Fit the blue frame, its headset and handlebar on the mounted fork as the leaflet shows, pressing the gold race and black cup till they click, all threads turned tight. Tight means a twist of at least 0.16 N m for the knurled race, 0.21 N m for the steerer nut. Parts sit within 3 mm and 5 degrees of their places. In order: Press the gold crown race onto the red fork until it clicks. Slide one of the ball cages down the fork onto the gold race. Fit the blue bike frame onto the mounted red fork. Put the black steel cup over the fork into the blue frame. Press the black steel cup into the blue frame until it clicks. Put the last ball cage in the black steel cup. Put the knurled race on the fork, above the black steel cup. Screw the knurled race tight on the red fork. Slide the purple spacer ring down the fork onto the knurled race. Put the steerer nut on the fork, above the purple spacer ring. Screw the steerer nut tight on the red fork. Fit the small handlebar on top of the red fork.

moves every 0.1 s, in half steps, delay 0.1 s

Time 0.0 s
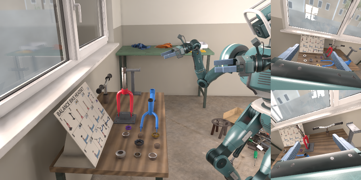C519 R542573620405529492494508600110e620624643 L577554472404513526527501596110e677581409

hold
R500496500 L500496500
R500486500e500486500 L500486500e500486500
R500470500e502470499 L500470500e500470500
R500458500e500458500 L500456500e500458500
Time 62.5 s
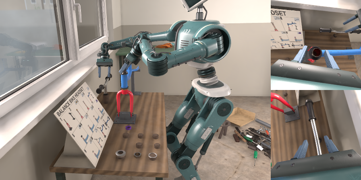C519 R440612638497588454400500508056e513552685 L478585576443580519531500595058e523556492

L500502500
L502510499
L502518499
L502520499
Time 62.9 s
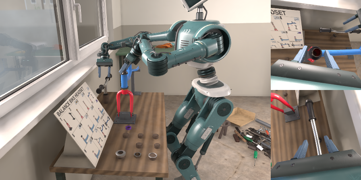C519 R440612638497588454400500508056e513552685 L479586576443580519531500595058e523556492

L502516499
hold
L500504500
hold
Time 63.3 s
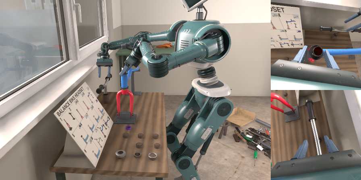C519 R440612638497588454400500508056e513552685 L479589575443580519531499595058e524558491

hold
L500500500500500500460
L500500500500500500460
L500500500500500500460
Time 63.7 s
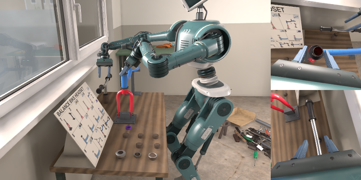C519 R440612638497588454400500508056e513552685 L479589575443580519531499595057e524558491

L499500498500500500460
L499500498500500500490
L499500498498500501490
L499500498500500500490
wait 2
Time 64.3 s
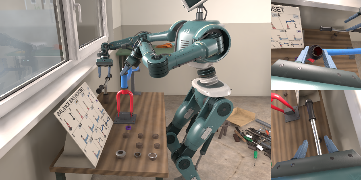C519 R440612638497588454400500508056e513552685 L479589576443580519531499595047e524558491

hold
hold
L499498498
L499496498
hold
hold
L500500500
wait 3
L500500500500500500512
hold
hold
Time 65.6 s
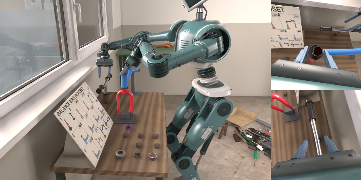C519 R440612638497588454400500508056e513552685 L479589576443580519531499595057e524558491

hold
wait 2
L520494492
L543492483498500501497
L565496464498496501500
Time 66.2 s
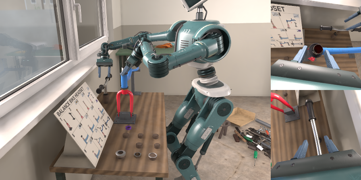C519 R440612638497588454400500508056e513552685 L482588574443580519531500595059e524558491

R500500500 L573510446500490500500
L561532425499484498500
L542552410499476498500
L530562402499472498500
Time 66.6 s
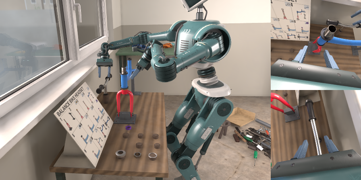C519 R440612638497588453400500508056e513552685 L495592562441580514523500597056e531559481

L526562402499472498500
L526562402497472499500
L528562401497472499500
L526560402500474500500
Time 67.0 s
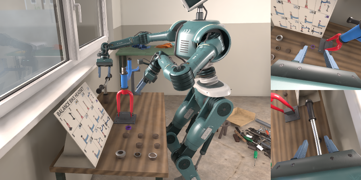C519 R440612638497588453400500508056e513552685 L501605541440580501502500600056e546564467

L526560402500474500500
L528562401499472498500
L528562401499472498500
L528560401500472500500
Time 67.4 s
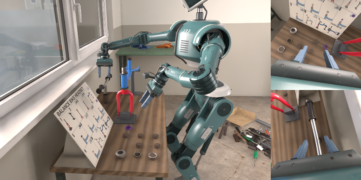C519 R440612638497588453400500508056e513552685 L506618520442580490482500598056e564564457

L528560401498472501500
L528560401497472499500
L527560404499474498500
L527560404500474500500
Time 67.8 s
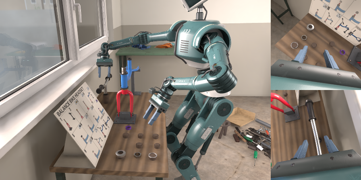C519 R440612638497588453400500508056e513552685 L512631499445581478463500593056e579561452

L527558405500474500500
L525550417500476500500
L521540432500480500500
L513530452500486500500
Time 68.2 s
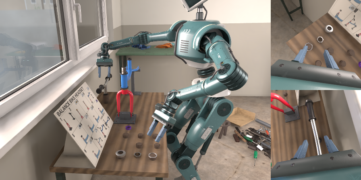C519 R440612638497588454400500508056e513552685 L518643480450581469447500585056e587558450

L509520468499492498500
L505508485499496498500
L502502495500498500500
hold
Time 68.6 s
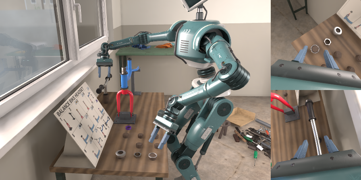C519 R440612638497588454400500508056e513552685 L519646475452581466443500582056e589557450

hold
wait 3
L496512500
L490526497
L489538494
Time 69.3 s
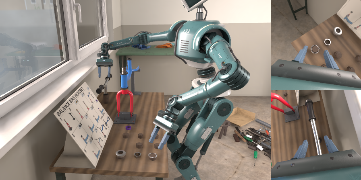C519 R440612638497588454400500508056e513552685 L519647474452581466442500582056e588558450

L488542492
L489538494
L490530495
L491522495
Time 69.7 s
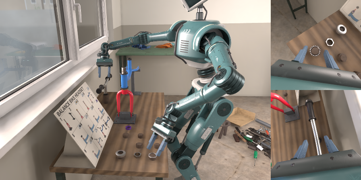C519 R440612638497588454400500508056e513552685 L517655473452581466443500582056e585563451

L494518496
hold
hold
L500500500
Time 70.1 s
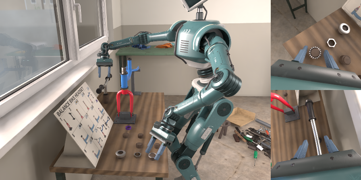C519 R440612638497588454400500508056e513552685 L515659472452581466443500582056e584565452

hold
L500500500502500499460
L500500500502500499460
L500500500500500500460
L500500500500500500460
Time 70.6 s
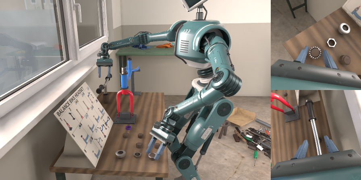C519 R440612638497588454400500508056e513552685 L515659472452581467443500582046e584565452

L500500500500500500490
L500500500500500500490
L500500500500500500490
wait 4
L500480500500504500500
L497458503500508500500
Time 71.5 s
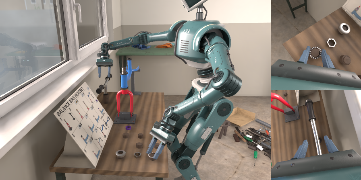C519 R440612638497588454400500508056e513552685 L515659472452581467443500582039e584565452

L492432518500514500500
L486416536500518500500
L480416557500520500500
L473422573500520500500e484486498
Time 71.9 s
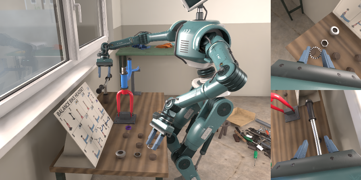C519 R440612638497588454400500508056e513552685 L514646476449581471450500587039e587558450

L471428580500520500500
L471428580500520500500
L471428580500522500500
L469428581500522500500
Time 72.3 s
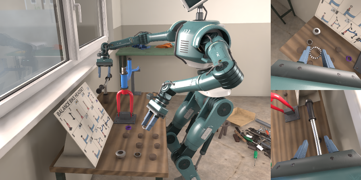C519 R440612638497588454400500508056e513552685 L508630492446581479464500593039e583556450

L470428583500520500500
L472428582500520500500
L471426580500520500500
L471428580500520500500
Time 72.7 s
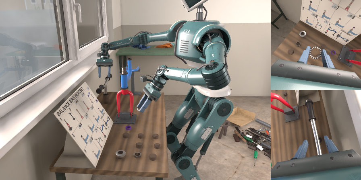C519 R440612638497589454400500508056e513552685 L502614509443581487478500598039e572558452

L471428580502520499500
L471426580502520499500e423482533
L471426580500520500500
L472426582501522502500
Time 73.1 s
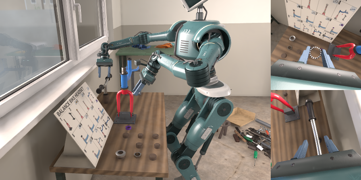C519 R440612638497589454400500508056e513552685 L496599526442581496493500600039e556557458

L472428582501522502500
L471428580500520500500
L470430583502520499500
L470436587502520499500
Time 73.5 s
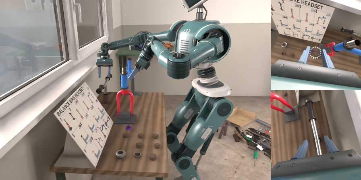C519 R440612638497589454400500508056e513552685 L490583543442581504508501600039e540551469

L469456592500522500500
L468474594501520502500
L470492587503518501500
L475500572503514501500
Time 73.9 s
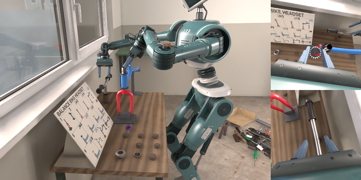C519 R440612638497589454400500508056e513552685 L483573563443582513523501597039e527546483

L483504550500510500500
L489502532500506500500
L496500517
L498500505
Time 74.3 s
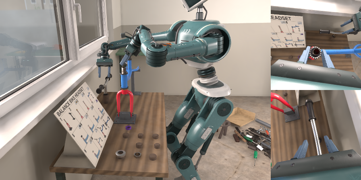C519 R440612638497589454400500508056e513552685 L479573574445581517530500595039e522546492

hold
hold
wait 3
L500512500
L498522501
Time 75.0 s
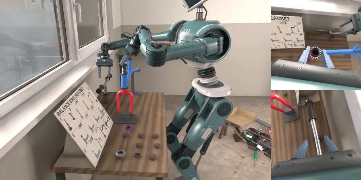C519 R440612638497588454400500508056e513552685 L479573575445581518531500595039e522546493

L498524501
L498518501
L501516502
L500518500
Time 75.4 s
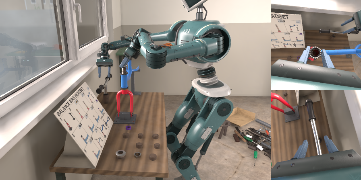C519 R440612638497588454400500508056e513552685 L479578575445581518531500595039e522548492

L500524500
L500528500
L500524500
L500520500
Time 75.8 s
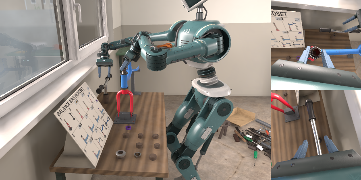C519 R440612638497588454400500508056e513552685 L479583575445581518531500595039e522551492

hold
hold
L500500500
hold
L500500500500500500512
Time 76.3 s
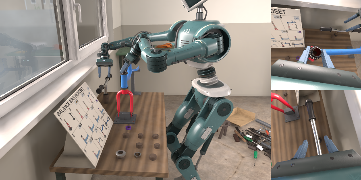C519 R440612638497588454400500508056e513552685 L479585575445581518531500595039e523552492

hold
hold
hold
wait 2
L517498493500500500512
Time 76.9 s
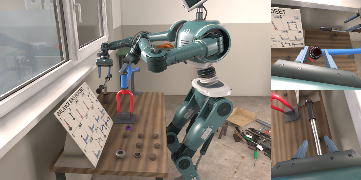C519 R440612638497588454400500508056e513552685 L479585575445581518531500595051e523552492

L537496485
L557498469500496500500
L563506454499490496500
L540528433498476490500
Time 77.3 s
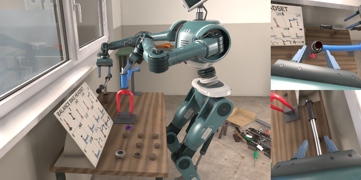C519 R440612638497588453400500508056e513552685 L486585572444581517530500595063e525552488

L510548417496462484500
L494560408497456482500
L489562406499454481500
L487562406500454483500
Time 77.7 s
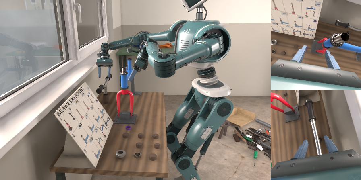C519 R440612638497588453400500508056e513552685 L490593556450586504506500600063e531555480

L488560408500454483500
L488560410502454484500
L488560410504454483500
L488560410507454484500
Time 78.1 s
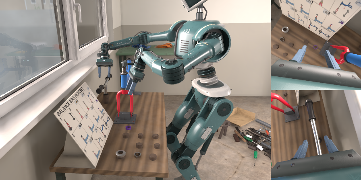C519 R440612638497588454400500508056e513552685 L487606536462592489473500596063e538560472

L489558412507454484500
L489558412509454486500
L487558413510456487500
L487560413510456487500
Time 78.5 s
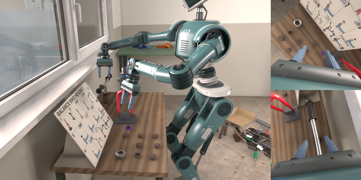C519 R440612638497588454400500508056e513552685 L485619517478596485442500581063e546563467

L488560414511454489500
L488558414513454490500
L486558415513456490500
L487556417514456492500
